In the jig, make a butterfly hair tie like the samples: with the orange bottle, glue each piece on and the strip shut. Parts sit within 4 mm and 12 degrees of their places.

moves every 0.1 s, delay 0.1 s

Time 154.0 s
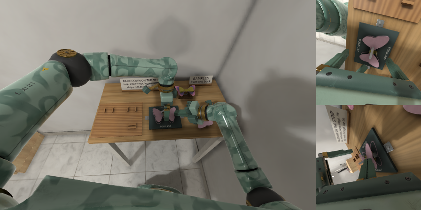C553 R523633337426557536552582475000e578615247 L508628335501598480494520598110e444553318 E507553

R488505504e487502503 L500498494481500498500
R488506504 L500503494485500499500
R491505503 L499508494489500500500
R495504501 L500511494494500500500
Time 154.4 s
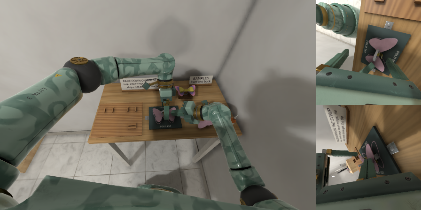C553 R519636338426557536552582475000e574616248 L508628333503590456495544590110e450558316 E507553

R497504500 L500512496
L500508498
R500502500
hold
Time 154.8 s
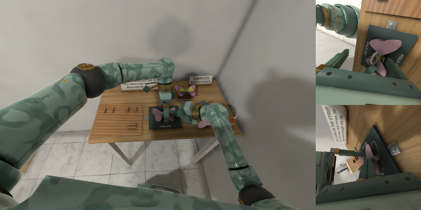C553 R518637339426557536551582475000e573616248 L508632331503588453495547588110e452562315 E507553

hold
hold
hold
hold
